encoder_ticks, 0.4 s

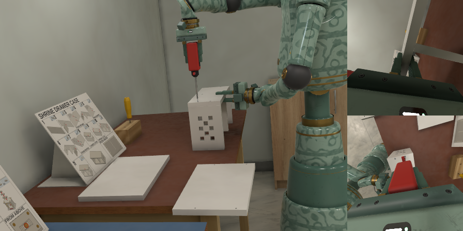R joints 89 -17 -88 47 122 -110 14, 471 122 1169, 1 -1 -100, 100 -7 1, 42. L joints 17 18 -80 89 -63 -68 38, 393 -11 992, 95 -31 1, 0 -2 -100, 17. Torso joints 506. Base. Camera 301 1728 1297, 16 -96 -21, -98 -14 -11
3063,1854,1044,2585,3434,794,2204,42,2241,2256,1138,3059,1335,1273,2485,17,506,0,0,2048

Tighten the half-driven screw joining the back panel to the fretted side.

3046,1857,1038,2584,3418,810,2196,32,2240,2252,1140,3048,1316,1268,2525,0,506,0,0,2048
